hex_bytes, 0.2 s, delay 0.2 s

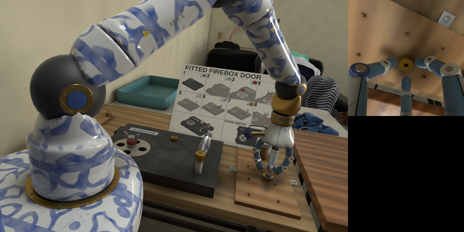R 312 378 620, 0 100 0, 39 0 92, 37, tips 0 -27 146, 23 13 146, -23 14 146. Camera 414, 3 35 93, 100 -9 0

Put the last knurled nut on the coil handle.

7FA800868800800800BCE800800800800800800800800800
